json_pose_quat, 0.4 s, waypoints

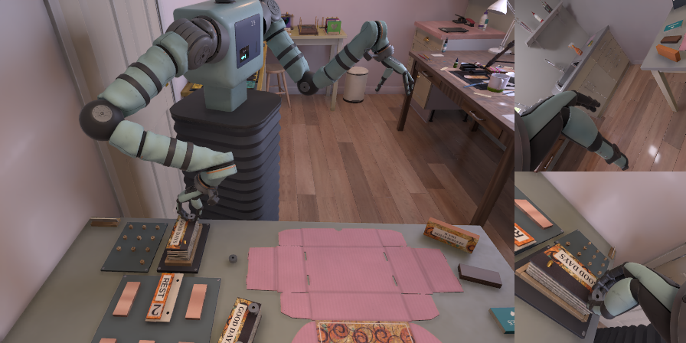R 70 -432 900, 0 0 -100, -97 -23 0, 16, tips 13 25 104, 20 53 105, 5 54 105. L 525 184 1116, 0 0 -100, -100 0 0, 81, tips 13 10 103, 18 -89 104, 3 -90 105. Base. Camera 527 -976 1519, -34 75 -57, 92 40 -3
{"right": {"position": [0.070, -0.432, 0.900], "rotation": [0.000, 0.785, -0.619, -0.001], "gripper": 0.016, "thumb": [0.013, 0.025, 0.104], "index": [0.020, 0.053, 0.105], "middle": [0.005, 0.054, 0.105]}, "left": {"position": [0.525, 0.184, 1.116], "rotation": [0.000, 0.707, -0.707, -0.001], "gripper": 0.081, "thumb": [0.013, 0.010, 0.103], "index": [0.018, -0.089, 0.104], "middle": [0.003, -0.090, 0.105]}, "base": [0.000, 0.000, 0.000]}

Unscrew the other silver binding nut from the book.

{"right": {"position": [0.069, -0.431, 0.900], "rotation": [0.002, 0.857, -0.515, 0.001], "gripper": 0.015, "thumb": [0.013, 0.024, 0.104], "index": [0.020, 0.054, 0.105], "middle": [0.005, 0.055, 0.105]}}
